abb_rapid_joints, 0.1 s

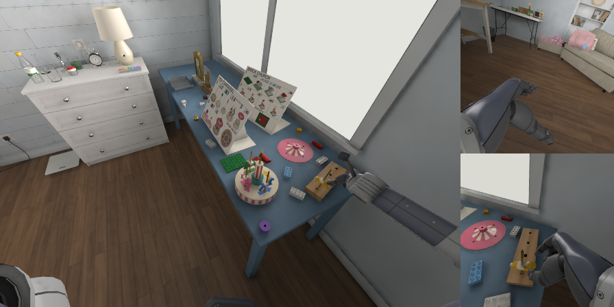R joints 73 70 -106 91 25 -51 113, 563 -388 889, 42 26 -87, 53 -85 0, 19, tips 15 23 124, 15 70 126, 6 43 74, -10 40 66, -22 39 60. L joints -42 -37 2 67 -28 -84 -134, 46 438 629, 37 67 -64, 87 -49 0, 96, tips 15 12 123, 21 -106 124, 4 -106 125, -13 -107 122, -28 -104 102. Torso joints 606. Base. Head 3 45. Camera 113 4 1470, 71 4 -71, 5 -100 0
T_ROB_R: MoveAbsJ [73.1,70.3,-105.8,91.5,25.1,-50.7,113.4], vmax, fine, tool0;
T_ROB_R: g_MoveTo 18.8;
T_ROB_R: Set_thumb [14.9,22.8,124.2];
T_ROB_R: Set_index [15.0,69.7,125.7];
T_ROB_R: Set_middle [6.4,43.3,73.9];
T_ROB_R: Set_ring [-9.9,39.8,65.8];
T_ROB_R: Set_little [-21.5,38.6,59.6];
T_ROB_L: MoveAbsJ [-42.1,-37.5,1.6,67.5,-28.1,-84.4,-133.8], vmax, fine, tool0;
T_ROB_L: g_MoveTo 96.0;
T_ROB_L: Set_thumb [15.0,12.0,123.1];
T_ROB_L: Set_index [21.1,-105.7,124.2];
T_ROB_L: Set_middle [4.0,-106.2,125.3];
T_ROB_L: Set_ring [-12.6,-106.9,121.5];
T_ROB_L: Set_little [-28.2,-104.4,102.2];
Set_torso [606.3];
Set_base [0.0,0.0,0.0];
Set_head [3.1,45.0];

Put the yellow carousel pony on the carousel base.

T_ROB_R: MoveAbsJ [71.1,67.7,-106.3,88.3,22.4,-49.5,114.5], vmax, fine, tool0;
T_ROB_R: g_MoveTo 12.5;
T_ROB_R: Set_thumb [14.9,25.8,124.2];
T_ROB_R: Set_index [15.0,63.6,125.7];
T_ROB_R: Set_middle [6.3,43.5,73.6];
T_ROB_R: Set_ring [-9.9,40.3,65.6];
T_ROB_R: Set_little [-21.3,38.6,59.7];
